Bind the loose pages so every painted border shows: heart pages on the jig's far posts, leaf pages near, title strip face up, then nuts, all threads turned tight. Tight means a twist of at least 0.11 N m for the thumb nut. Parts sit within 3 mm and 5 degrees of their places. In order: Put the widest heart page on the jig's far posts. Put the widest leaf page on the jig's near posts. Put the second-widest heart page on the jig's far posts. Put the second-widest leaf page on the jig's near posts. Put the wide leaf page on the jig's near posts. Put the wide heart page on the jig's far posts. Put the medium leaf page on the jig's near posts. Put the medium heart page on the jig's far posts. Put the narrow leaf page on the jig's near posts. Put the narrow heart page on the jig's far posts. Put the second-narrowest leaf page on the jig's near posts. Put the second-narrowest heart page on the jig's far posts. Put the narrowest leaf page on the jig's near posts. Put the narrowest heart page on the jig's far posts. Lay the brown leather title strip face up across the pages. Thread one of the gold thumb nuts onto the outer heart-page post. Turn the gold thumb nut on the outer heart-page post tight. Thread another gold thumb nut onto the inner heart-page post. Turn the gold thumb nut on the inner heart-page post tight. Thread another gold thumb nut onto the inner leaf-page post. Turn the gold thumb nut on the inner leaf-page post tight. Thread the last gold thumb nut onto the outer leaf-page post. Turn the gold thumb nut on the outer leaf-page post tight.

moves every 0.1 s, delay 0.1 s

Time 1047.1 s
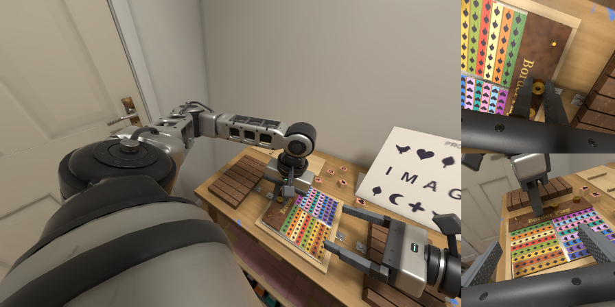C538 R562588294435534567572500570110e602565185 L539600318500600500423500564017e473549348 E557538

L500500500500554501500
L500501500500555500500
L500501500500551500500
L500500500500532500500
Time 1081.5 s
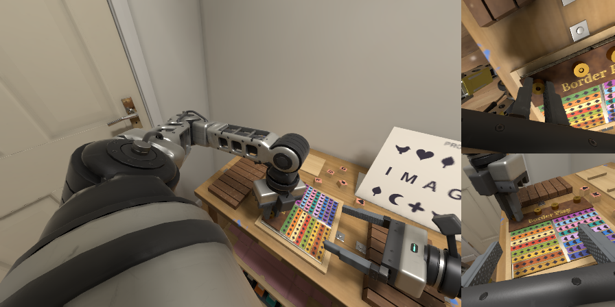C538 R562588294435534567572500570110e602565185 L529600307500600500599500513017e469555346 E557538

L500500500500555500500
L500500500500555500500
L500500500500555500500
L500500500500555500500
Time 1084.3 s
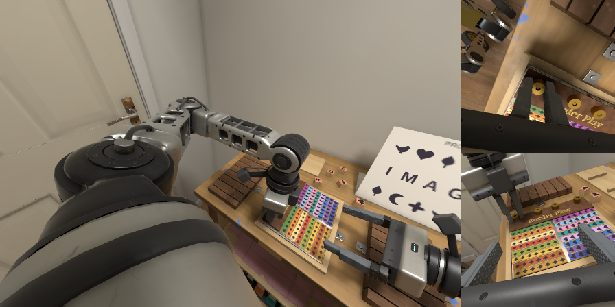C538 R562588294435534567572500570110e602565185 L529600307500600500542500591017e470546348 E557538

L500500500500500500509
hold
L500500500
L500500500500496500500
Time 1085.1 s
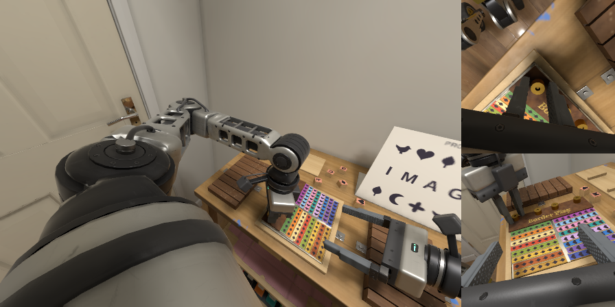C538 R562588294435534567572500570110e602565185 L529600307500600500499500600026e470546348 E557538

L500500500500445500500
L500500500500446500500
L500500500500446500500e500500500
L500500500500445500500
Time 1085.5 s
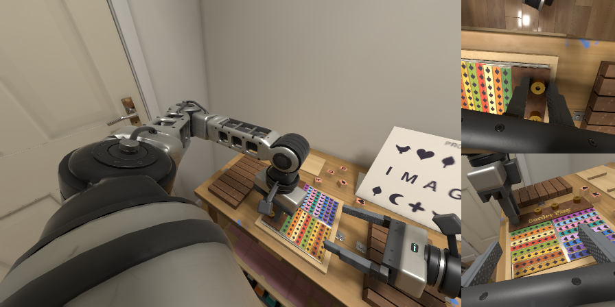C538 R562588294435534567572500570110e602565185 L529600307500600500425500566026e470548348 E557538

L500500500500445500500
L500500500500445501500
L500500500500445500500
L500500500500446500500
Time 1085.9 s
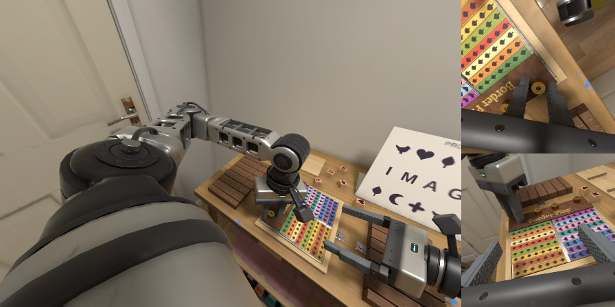C538 R562588294435534567572500570110e602565185 L530600307500600500401500489026e470549348 E557538

L500500500500446500500
L500500500500445500500e500500500
L500500500500445500500
L500500500500445500500
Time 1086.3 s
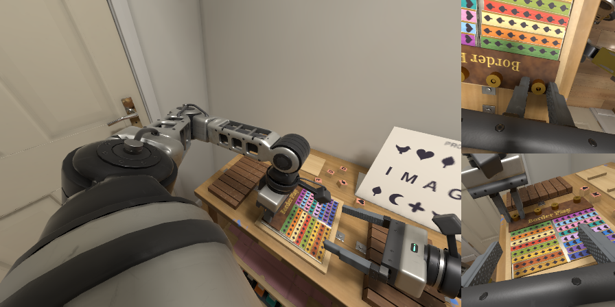C538 R562588294435534567572500570110e602565185 L530600307500600500441500419026e470550347 E557538

L500500500500445500500
L500500500500445500500
L500500500500446500500
L500500500500446500500
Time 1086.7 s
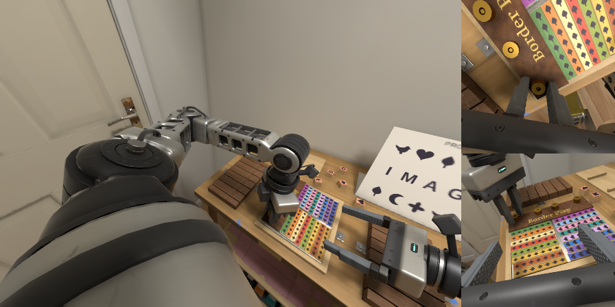C538 R562588294435534567572500570110e602565185 L529600307500600500520500402026e470552347 E557538

L500500500500445500500
L500500500500445500500e500501500
L500500499500446500500
L500500500500446500500
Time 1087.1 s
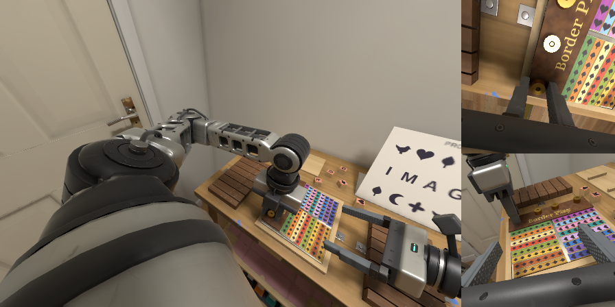C538 R562588294435534567572500570110e602565185 L529600307500600500586500449026e470553347 E557538

L500500500500445500500
L500500500500445500500
L500500500500445500500
L500500500500449500500
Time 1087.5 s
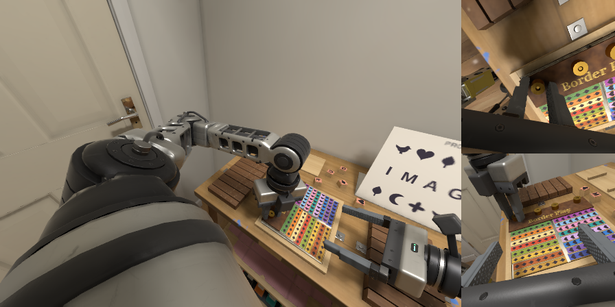C538 R562588294435534567572500570110e602565185 L529600307500600500596500529026e470555346 E557538

L500500500500469500500
L500500500500489500500
Le500496501
hold
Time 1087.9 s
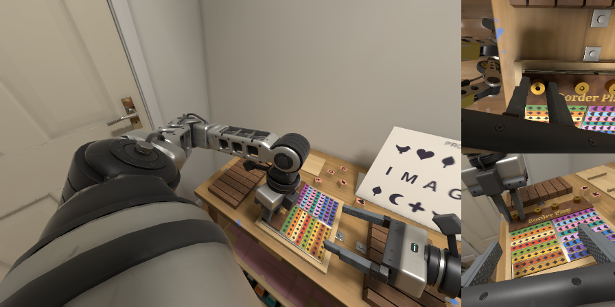C538 R562588294435534567572500570110e602565185 L529600307500600500577501563026e470557346 E557538

hold
L500500500500500500486
hold
hold
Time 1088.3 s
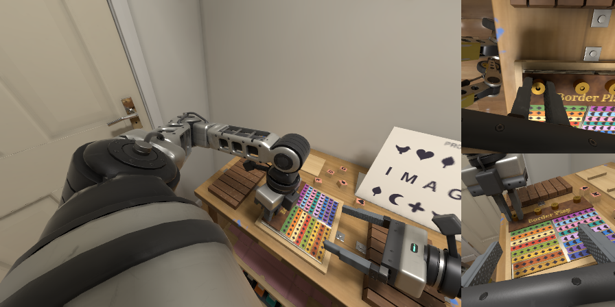C538 R562588294435534567572500570110e602565185 L529600307500600500577501563018e470556346 E557538

hold
L500500500500504500500
L500500500500523500500
L500500500500544499500
L500500500500553499500
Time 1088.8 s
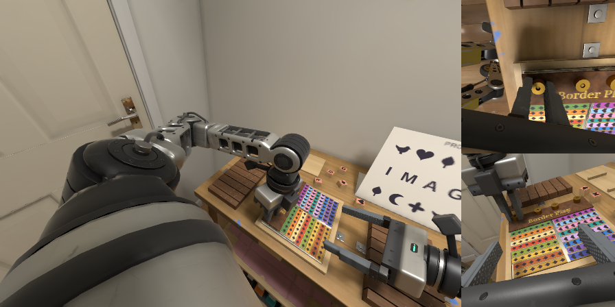C538 R562588294435534567572500570110e602565185 L529600307500600500586501551018e470556346 E557538

L500500500500554500500
L500500500500555500500
L500500500500555500500
L500500500500555500500
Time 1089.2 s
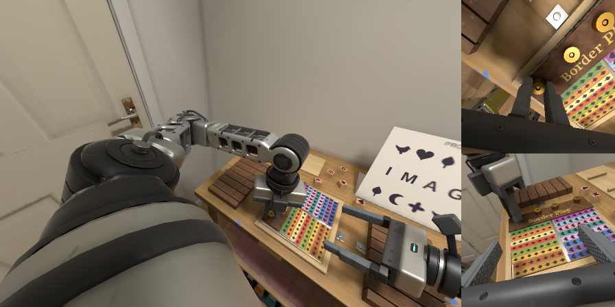C538 R562588294435534567572500570110e602565185 L529600307500600500596500472018e470554346 E557538

L500500500500555500500e501494502
L500500500500555500500
L500500500500554500500
L500500500500554500500
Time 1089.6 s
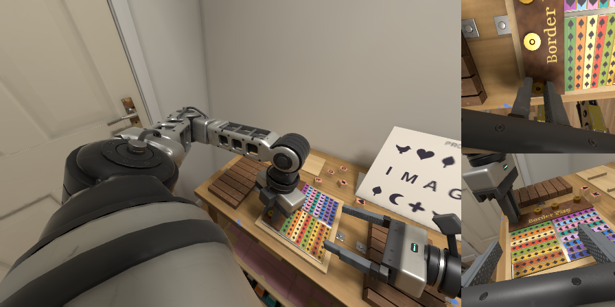C538 R562588294435534567572500570110e602565185 L529600307500600500544500410018e470552347 E557538

L500500500500555500500
L500500500500555500500
L500500500500555500500
L500500500500555500500e501494501
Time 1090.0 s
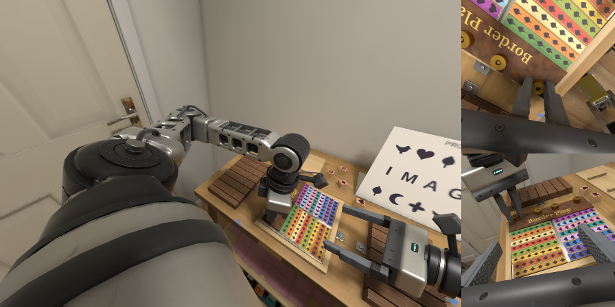C538 R562588294435534567572500570110e602565185 L529600307500600500463500407018e470551347 E557538

L500500500500555500500
L500500500500554500500
L500500500500554500500
L500500500500555500500
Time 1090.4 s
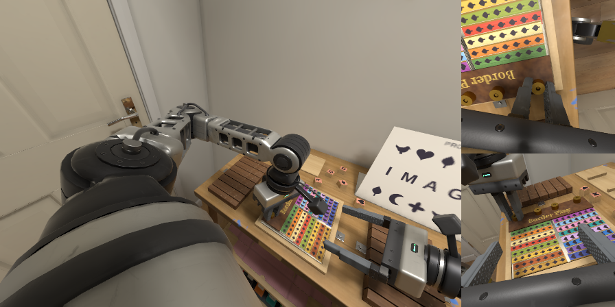C538 R562588294435534567572500570110e602565185 L529600307500600500407500464018e470550348 E557538

L500501500500555500500
L500501500500555500500
L500501500500555500500
L500501500500555500500e501494501
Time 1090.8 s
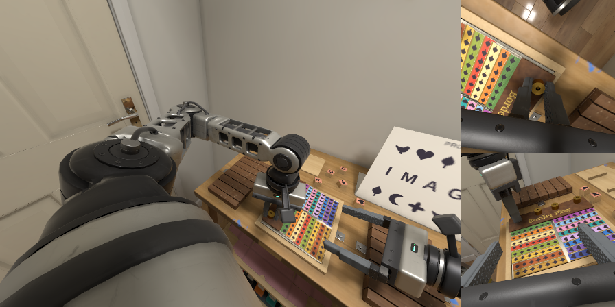C538 R562588294435534567572500570110e602565185 L529600307500600500407500536018e470549348 E557538

L500501500500554500500
L500501500500554500500
L500501500500555500500
L500501500500555500500
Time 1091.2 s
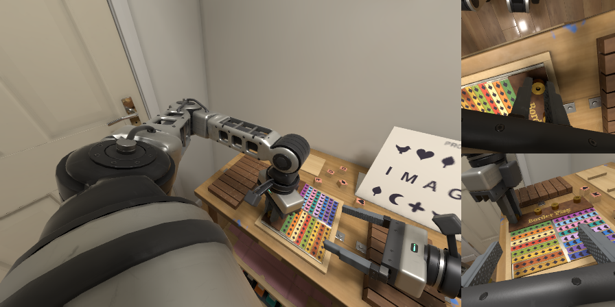C538 R562588294435534567572500570110e602565185 L529600307500600500473500596018e470547348 E557538

L500501500500551500500
L500501500500532500500
hold
hold
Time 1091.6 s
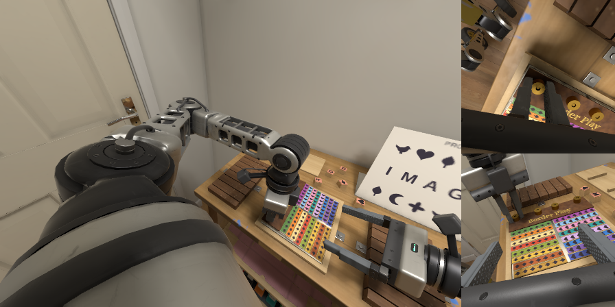C538 R562588294435534567572500570110e602565185 L529600307500600500540500591018e470546348 E557538

L500501500500500500500
hold
L500501500500500500510
L500501500500499500508
hold
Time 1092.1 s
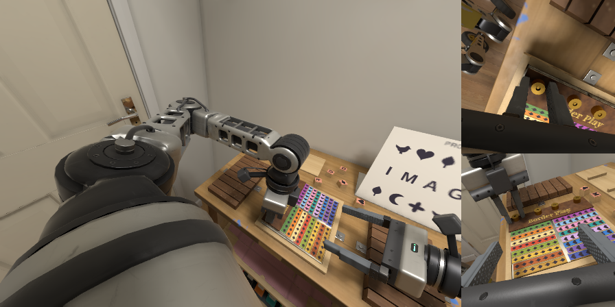C538 R562588294435534567572500570110e602565185 L529601307500600500542500591028e470546348 E557538

hold
L500499500500496500500
L500499500500477500500
L500500500500457500500
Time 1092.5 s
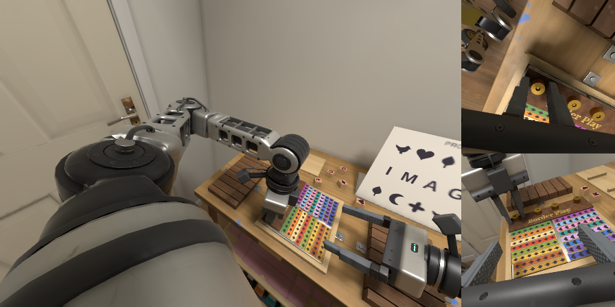C538 R562588294435534567572500570110e602565185 L529600307500600500535500594026e470546348 E557538

L500500500500447500500
L500500500500445500500e500500500
L500500500500445500500
L500500500500446500500
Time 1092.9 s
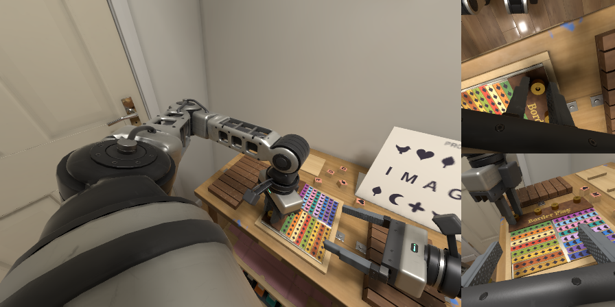C538 R562588294435534567572500570110e602565185 L529601307500600500458500591026e470547348 E557538

L500500500500446500500
L500500500500445500500
L500500500500445500500
L500500500500445500500
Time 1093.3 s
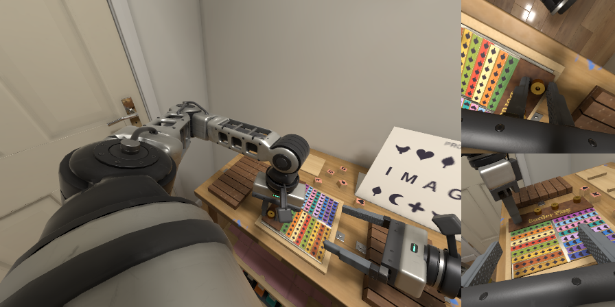C538 R562588294435534567572500570110e602565185 L529601307500600500405500530026e470549348 E557538

L501500500500445500500e501501500
L500500500500446500500
L500500500500446500500
L500500500500445500500
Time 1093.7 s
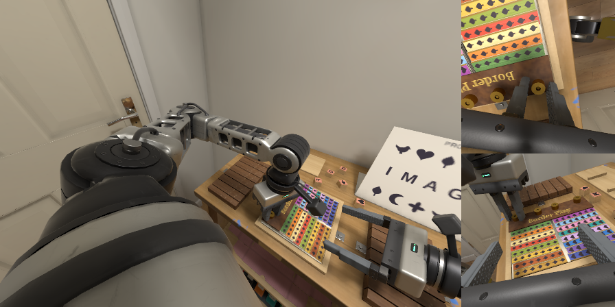C538 R562588294435534567572500570110e602565185 L529600307500600500413500450026e470550348 E557538

L500500500500445500500
L500500500500445500500
L500500500500445500500
L500501500500446500500e500500500
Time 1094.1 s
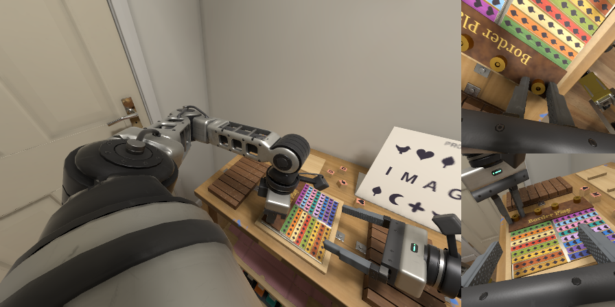C538 R562588294435534567572500570110e602565185 L530600307500600500469500405026e470552347 E557538

L500500500500446500500
L500500501500445500500
L500500500499445500500
L500500500500445500500
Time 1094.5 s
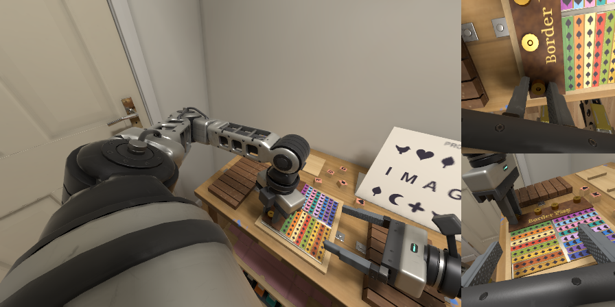C538 R562588294435534567572500570110e602565185 L530601307500600500558500419026e470553347 E557538

L500500500500445500500
L500500499500446500500
L500500500500446500500
L500500500500445500500e500501500
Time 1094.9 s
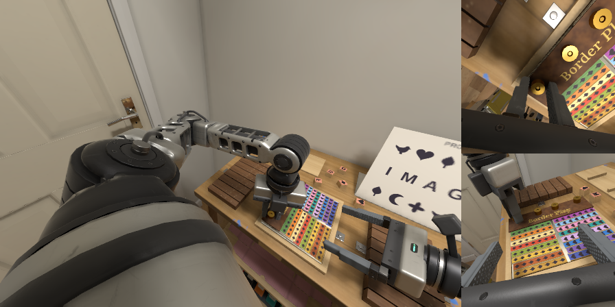C538 R562588294435534567572500570110e602565185 L530601307500600500599500488026e470555346 E557538

L500500500500445500500
L500500500500449500500
L500500500500469500500
L500500500500489500500
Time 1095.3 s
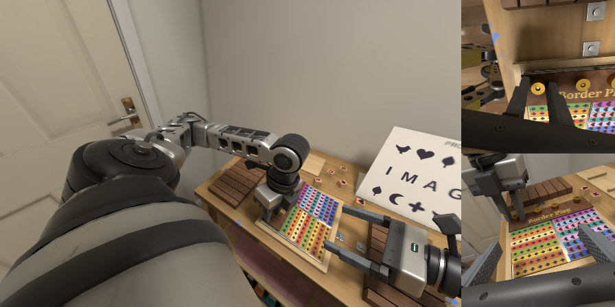C538 R562588294435534567572500570110e602565185 L529600307500600500580500560026e470556346 E557538

hold
hold
L500500500500501500486
hold
hold
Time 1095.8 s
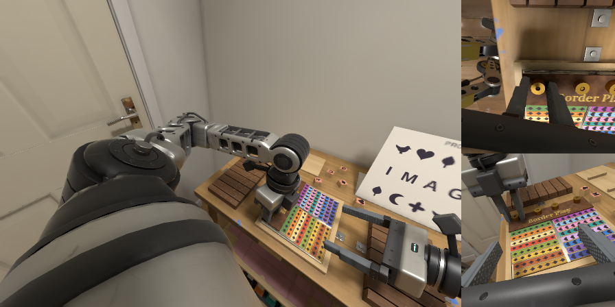C538 R562588294435534567572500570110e602565185 L529600307500600500578500563026e470556346 E557538

hold
L500500500500504500500
L500500500500523500500
L500500500500543500500
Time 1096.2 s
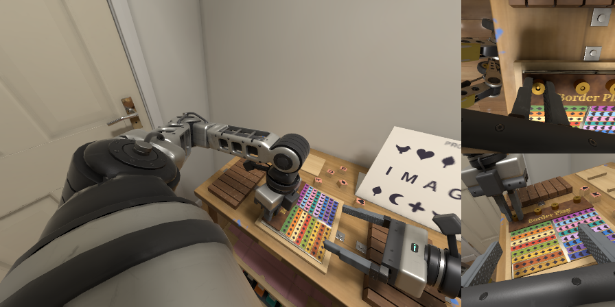C538 R562588294435534567572500570110e602565185 L529600307500600500579500561017e470556346 E557538

L500500500500552500500
L500500500500554500500
L500500500500555500500
L500500500500555500500e500493502
